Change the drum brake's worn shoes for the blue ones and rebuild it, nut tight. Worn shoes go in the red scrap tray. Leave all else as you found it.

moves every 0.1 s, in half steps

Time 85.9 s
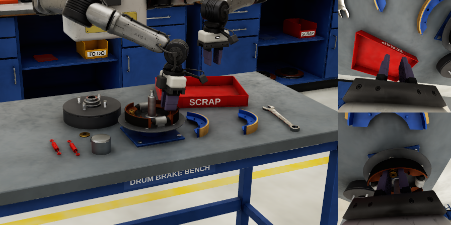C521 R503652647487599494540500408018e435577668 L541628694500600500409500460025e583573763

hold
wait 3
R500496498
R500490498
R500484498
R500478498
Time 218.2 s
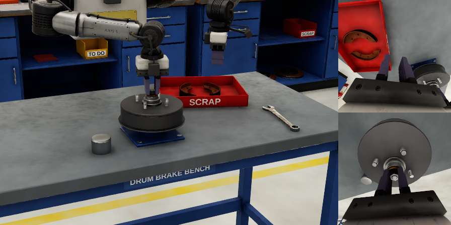C521 R490637642500600500600500506018e411583659 L546628696500600500485500401025e580555765

R500500502500620500500
R500500502500620500500e502498500
R500500500500618500500
R500500500500608500500e500492500 Le500498502
R500500500500586500500
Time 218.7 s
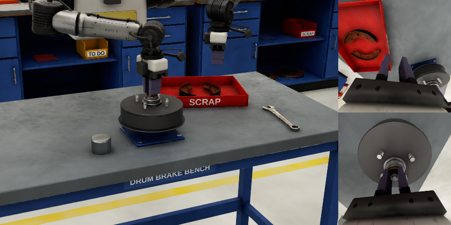C521 R490637642500600500562500421018e411582659 L546628696500600500485500401025e580554765

R500500500500562500500
R500500500500534500500
hold
hold
R500500500500500500511
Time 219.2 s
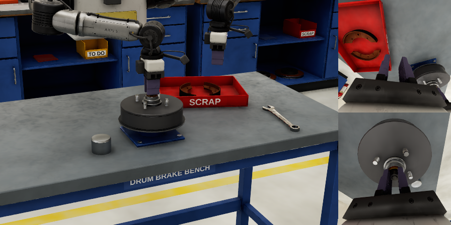C521 R490637642500600500528500404018e411582659 L546628696500600500485500401025e580554765

hold
hold
hold
R500500500500494500500
R500500500500472500500
